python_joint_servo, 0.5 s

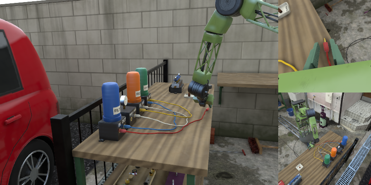R joints 10 60 105 94 -50 -19, 826 -318 30, -2 -77 -63, -100 3 0, 32. Torso joints 778. Base. Camera 448 1116 492, 51 -82 -24, -85 -52 -3
arm.servo_j([0.168, 1.054, 1.838, 1.638, -0.876, -0.324])
arm.gripper.move(0.032)
torso.move(0.778)
base.move(0.000, 0.000, 0.000)

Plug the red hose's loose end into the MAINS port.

arm.servo_j([0.173, 1.087, 1.825, 1.617, -0.874, -0.298])
arm.gripper.move(0.025)
